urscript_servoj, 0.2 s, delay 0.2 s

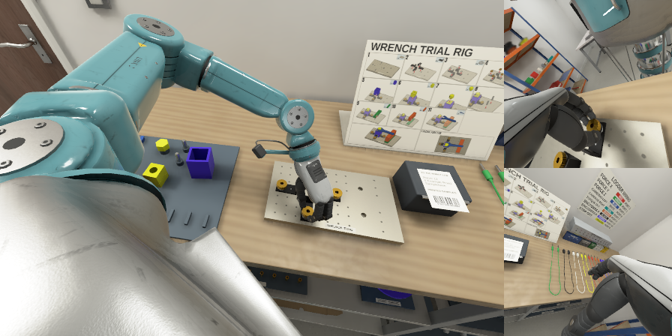R joints 144 50 -124 100 94 -64 47, 537 -279 345, 1 1 -100, 100 0 1, 96, tips 15 -12 123, 21 106 124, 4 106 125. L joints 92 58 -112 109 119 -44 -67, 383 182 44, 0 -4 -100, 13 99 -4, 19, tips 16 -30 124, 24 -64 125, 7 -63 125. Torso joints 346. Base. Head 50 50. Camera 104 59 519, 42 49 -76, 76 -65 0
servoj([2.5214, 0.8788, -2.1581, 1.7389, 1.6369, -1.1250, 0.8120]) # right
rq_move(0) # right
set_thumb([0.015, -0.012, 0.123]) # right
set_index([0.021, 0.106, 0.124]) # right
set_middle([0.004, 0.106, 0.125]) # right
servoj([1.6140, 1.0066, -1.9511, 1.9049, 2.0740, -0.7655, -1.1698]) # left
rq_move(205) # left
set_thumb([0.016, -0.030, 0.124]) # left
set_index([0.024, -0.064, 0.125]) # left
set_middle([0.007, -0.063, 0.125]) # left
set_torso([0.346])
set_base([0.000, 0.000, 0.0000])
set_head([0.8682, 0.8667])

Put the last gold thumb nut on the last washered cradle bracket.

servoj([2.5228, 0.8786, -2.1569, 1.7371, 1.6392, -1.1267, 0.8100]) # right
servoj([1.5614, 0.6864, -1.8579, 1.5611, 2.1864, -1.3862, -1.9178]) # left
rq_move(245) # left
set_thumb([0.017, -0.054, 0.115]) # left
set_index([0.022, -0.052, 0.121]) # left
set_middle([0.006, -0.054, 0.121]) # left
set_base([0.000, 0.000, 0.0001])
set_head([0.8661, 0.8662])
